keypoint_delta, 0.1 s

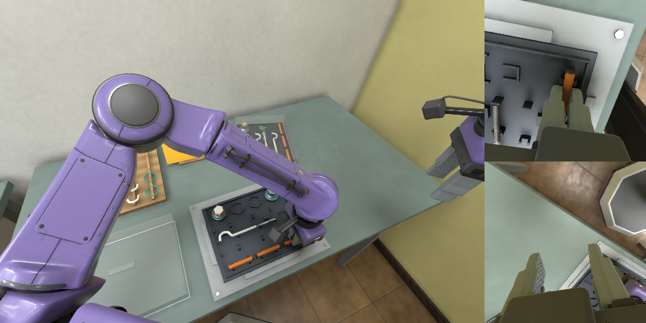R 377 324 237, 0 100 0, -41 0 -91, 50. L 143 554 224, 0 100 0, 38 0 -93, 9. Base. Camera 1434, 0 74 67, 100 0 0

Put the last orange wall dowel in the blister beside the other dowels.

R500500500 L500501500506500486495500514 B500500500
